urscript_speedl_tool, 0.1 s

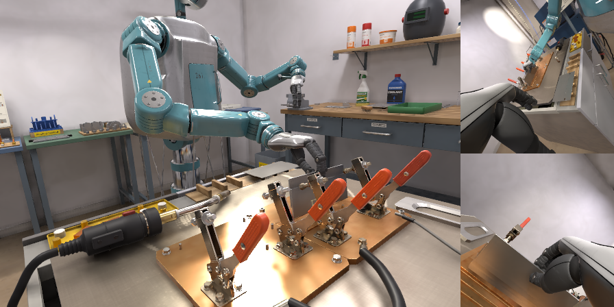R 186 228 635, 30 84 -45, 46 -54 -70, 0, tips 15 51 122, 21 64 124, 5 65 124. L 287 113 1279, -3 98 -17, 16 18 97, 96, tips 15 12 123, 21 -106 124, 4 -106 125. Base. Camera 1119, -1 24 97, 100 6 0

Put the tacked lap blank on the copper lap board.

speedl(in_tool([-0.003, -0.008, 0.033, -0.07, -0.01, 0.02]), a=5) # right
rq_move(255) # right
set_thumb([0.000, 0.000, 0.000]) # right
set_index([0.000, 0.000, 0.000]) # right
set_middle([0.000, 0.000, 0.000]) # right
speedl(in_tool([0.000, 0.000, 0.000, 0.00, 0.00, 0.00]), a=5) # left
rq_move(0) # left
set_thumb([0.000, 0.000, 0.000]) # left
set_index([0.000, 0.000, 0.000]) # left
set_middle([0.000, 0.000, 0.000]) # left
set_base([0.000, 0.000, 0.00])
